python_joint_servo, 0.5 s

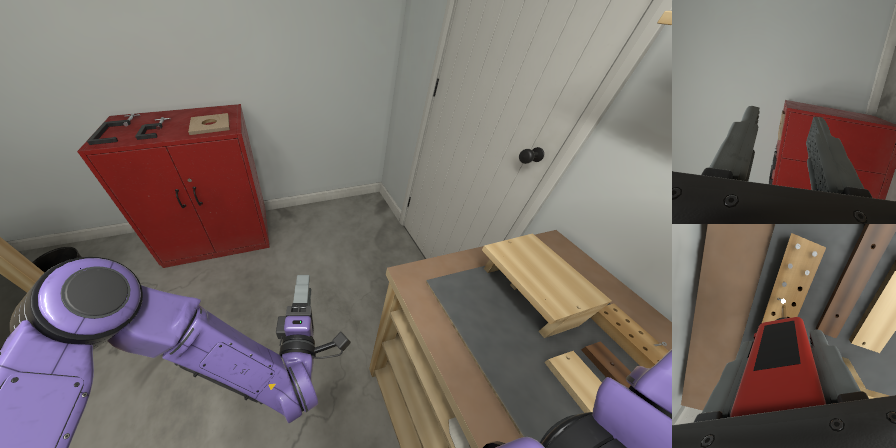R joints 154 40 -81 68 45 -83 -96, 178 -780 237, 1 0 -100, -50 86 -1, 46. L joints 101 -3 41 113 -142 -122 -88, 490 -46 127, 96 -26 2, 2 0 -100, 44. Torso joints 784. Base. Head -15 43. Camera 131 -24 656, 70 -19 -68, -27 -96 0
right.servo_j([2.695, 0.694, -1.406, 1.185, 0.787, -1.457, -1.673])
right.gripper.move(0.046)
left.servo_j([1.762, -0.051, 0.711, 1.980, -2.470, -2.122, -1.537])
left.gripper.move(0.044)
torso.move(0.784)
base.move(0.000, 0.000, 0.000)
head.move(-0.270, 0.750)

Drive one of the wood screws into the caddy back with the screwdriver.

right.servo_j([2.763, 0.452, -1.534, 1.717, 0.991, -0.961, -2.247])
right.gripper.move(0.036)
left.servo_j([1.762, -0.051, 0.712, 1.981, -2.469, -2.124, -1.537])
